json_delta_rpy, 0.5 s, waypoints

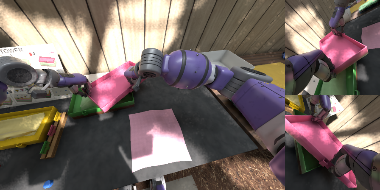R 525 -51 126, 19 -17 -97, 78 62 5, 0, tips 16 40 123, 21 51 125, 9 52 124, -13 53 121. L 509 186 127, 5 0 -100, -62 79 -3, 0, tips 14 -39 124, 22 -51 124, 5 -51 126, -13 -51 121. Base. Camera 169 -16 481, 61 -13 -78, -21 -98 0

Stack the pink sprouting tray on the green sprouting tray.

{"right": {"position": {"x": -28.6, "y": 57.0, "z": 0.2}, "rotation": {"roll": -0.2, "pitch": 0.1, "yaw": -13.9}, "thumb": {"thumb_x": 3.6, "thumb_y": 33.1, "thumb_z": -18.1}, "index": {"index_x": -2.7, "index_y": -21.4, "index_z": -11.1}, "middle": {"middle_x": -4.0, "middle_y": -10.5, "middle_z": -5.7}, "ring": {"ring_x": 0.9, "ring_y": -5.1, "ring_z": -2.4}}, "left": {"position": {"x": 30.1, "y": 54.2, "z": 0.2}, "rotation": {"roll": 0.4, "pitch": -0.3, "yaw": -13.5}, "thumb": {"thumb_x": 5.0, "thumb_y": -34.1, "thumb_z": -18.0}, "index": {"index_x": -1.6, "index_y": 12.9, "index_z": -6.0}, "middle": {"middle_x": 0.8, "middle_y": 14.9, "middle_z": -9.1}, "ring": {"ring_x": 2.2, "ring_y": 10.1, "ring_z": -5.4}}, "base": {"forward": 0.0, "left": -0.1, "turn_left": 0.0}}
